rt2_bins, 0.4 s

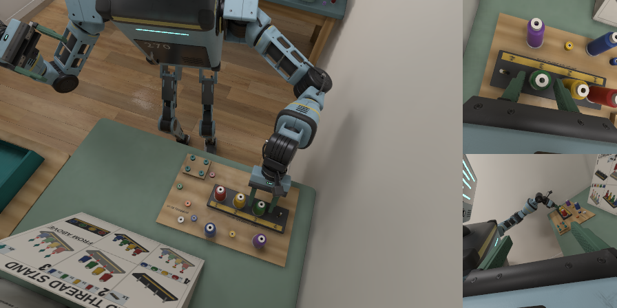R 381 -245 315, 26 96 -11, 89 -28 -36, 110. L 648 371 66, 49 -10 -86, -21 -98 0, 54. Base. Camera 860 259 778, -47 1 -88, -9 99 6

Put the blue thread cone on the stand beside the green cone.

0 128 128 128 128 128 128 0 133 119 155 128 128 130 131 128 128 128
